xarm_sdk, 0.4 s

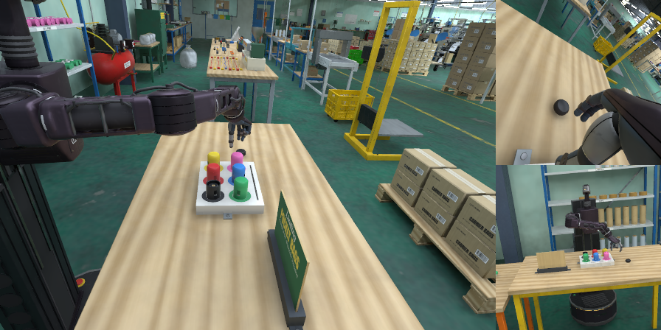R 583 68 957, -1 -1 -100, 64 76 -1, 57, tips 13 4 105, 20 73 105, 5 74 105, -8 34 55, -18 33 49. Base. Camera 368 -772 1343, 26 84 -48, 96 -26 7
arm.set_servo_cartesian([582.8, 68.2, 957.4, -179.3, -0.2, 139.9])
arm.set_gripper_position(597)
arm.move_thumb(12.6, 4.4, 104.8)
arm.move_index(19.9, 73.5, 105.4)
arm.move_middle(5.3, 73.8, 105.4)
arm.move_ring(-8.5, 33.8, 55.1)
arm.move_little(-18.3, 33.1, 49.3)
base.move(0.0, 0.0, 0.0)

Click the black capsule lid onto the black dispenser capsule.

arm.set_servo_cartesian([622.4, 142.5, 910.1, -180.0, 0.2, 130.9])
arm.set_gripper_position(601)
arm.move_thumb(12.7, 4.5, 104.8)
arm.move_index(20.0, 73.3, 105.4)
arm.move_middle(5.3, 73.7, 105.5)
arm.move_ring(-8.5, 33.8, 55.2)
arm.move_little(-17.3, 33.1, 49.9)
base.move(0.2, 0.2, 0.0)
